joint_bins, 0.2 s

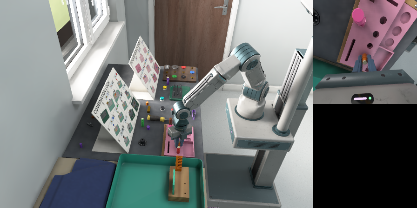R joints -57 36 -28 107 24 42 75, 462 287 49, 1 0 -100, -87 -50 -1, 15. Torso joints 470. Base. Camera 492 1189 1005, 7 -79 -61, -100 -9 0

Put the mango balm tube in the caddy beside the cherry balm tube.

128 128 128 128 128 128 128 0 128 128 128 128
